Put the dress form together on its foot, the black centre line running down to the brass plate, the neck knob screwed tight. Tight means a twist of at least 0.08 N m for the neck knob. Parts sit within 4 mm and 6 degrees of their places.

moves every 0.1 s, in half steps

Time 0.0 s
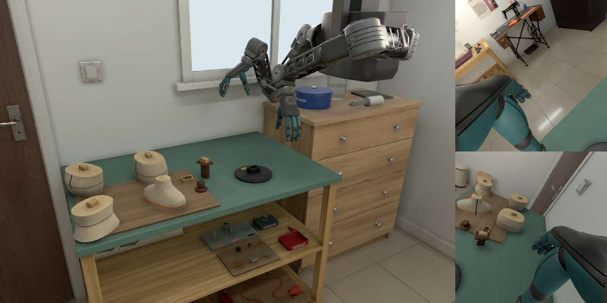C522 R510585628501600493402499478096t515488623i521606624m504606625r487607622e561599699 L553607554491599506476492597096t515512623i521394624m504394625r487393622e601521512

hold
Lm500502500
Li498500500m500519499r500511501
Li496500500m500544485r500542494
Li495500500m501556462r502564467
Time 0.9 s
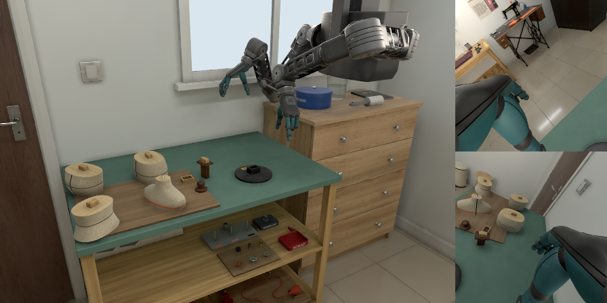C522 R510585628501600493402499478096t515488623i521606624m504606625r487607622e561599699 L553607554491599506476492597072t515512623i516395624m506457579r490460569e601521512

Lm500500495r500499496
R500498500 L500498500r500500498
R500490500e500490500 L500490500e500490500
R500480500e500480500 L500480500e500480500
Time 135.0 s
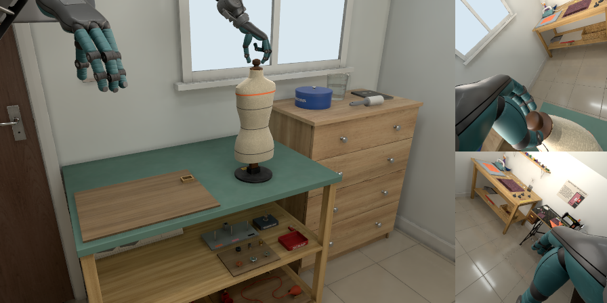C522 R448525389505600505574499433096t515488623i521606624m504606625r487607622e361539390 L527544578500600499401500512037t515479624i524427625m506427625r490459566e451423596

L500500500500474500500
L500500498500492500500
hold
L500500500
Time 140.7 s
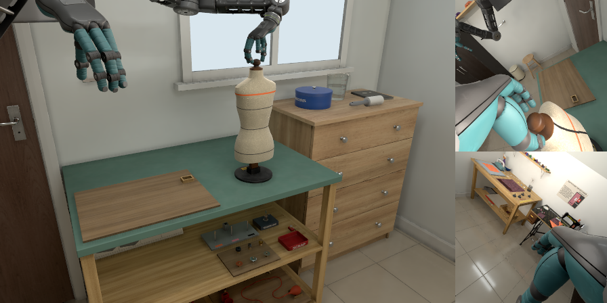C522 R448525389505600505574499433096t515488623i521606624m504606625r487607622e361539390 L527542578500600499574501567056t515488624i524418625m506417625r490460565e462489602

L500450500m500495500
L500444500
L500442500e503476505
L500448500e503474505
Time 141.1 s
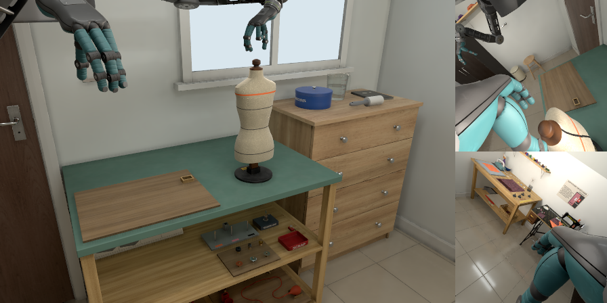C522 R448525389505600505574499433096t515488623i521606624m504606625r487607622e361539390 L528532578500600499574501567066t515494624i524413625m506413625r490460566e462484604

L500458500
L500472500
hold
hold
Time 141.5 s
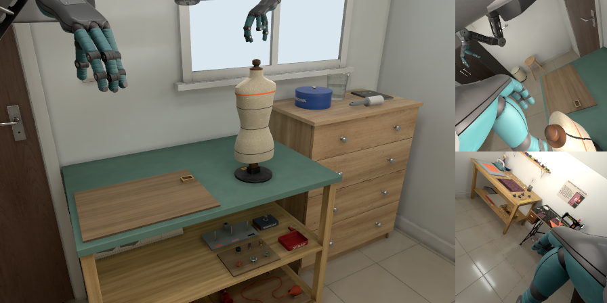C522 R448525389505600505574499433096t515488623i521606624m504606625r487607622e361539390 L528524578500600499574501567066t515494624i524413625m506413625r490460566e462482604

hold
hold
hold
hold
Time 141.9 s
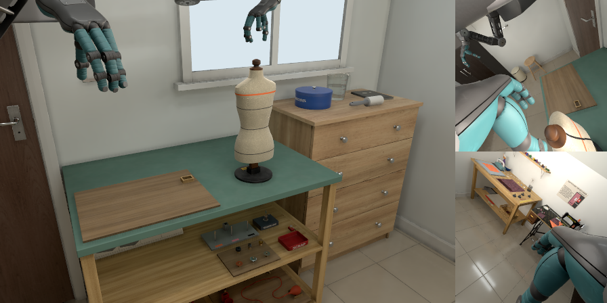C522 R448525389505600505574499433096t515488623i521606624m504606625r487607622e361539390 L528524578500600499574501567066t515494624i524413625m506413625r490460566e462482604

hold
hold
hold
hold
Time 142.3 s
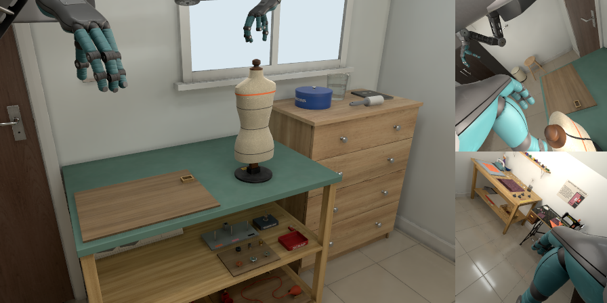C522 R448525389505600505574499433096t515488623i521606624m504606625r487607622e361539390 L528524578500600499574501567066t515494624i524413625m506413625r490460566e462482604

done
